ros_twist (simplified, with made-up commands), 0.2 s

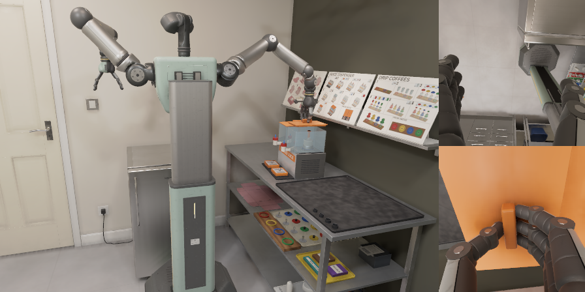R 122 -784 370, 1 0 -100, 99 -10 1, 10, tips 0 -17 145, 23 11 146, 0 11 147, -23 10 147. L 392 399 564, 0 0 -100, 0 -100 0, 126, tips 0 76 145, 23 -74 147, 0 -74 147, -23 -74 147. Base. Camera -1556 264 728, 93 -26 -27, -27 -96 1

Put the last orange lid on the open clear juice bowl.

right_twist: {linear: {x: 0.001, y: -0.003, z: -0.014}, angular: {x: 0.01, y: -0.02, z: 0.00}}
right_gripper: {position: 0.000}
right_thumb: {thumb_x: 0.000, thumb_y: 0.000, thumb_z: 0.000}
right_index: {index_x: 0.000, index_y: 0.000, index_z: 0.000}
right_middle: {middle_x: 0.000, middle_y: 0.000, middle_z: 0.000}
right_ring: {ring_x: 0.000, ring_y: 0.000, ring_z: 0.000}
left_twist: {linear: {x: 0.000, y: 0.000, z: 0.000}, angular: {x: 0.00, y: 0.00, z: 0.00}}
left_gripper: {position: 0.126}
left_thumb: {thumb_x: 0.000, thumb_y: 0.000, thumb_z: 0.000}
left_index: {index_x: 0.000, index_y: 0.000, index_z: 0.000}
left_middle: {middle_x: 0.000, middle_y: 0.000, middle_z: 0.000}
left_ring: {ring_x: 0.000, ring_y: 0.000, ring_z: 0.000}
cmd_vel: {linear: {x: 0.000, y: 0.000}, angular: {z: 0.00}}
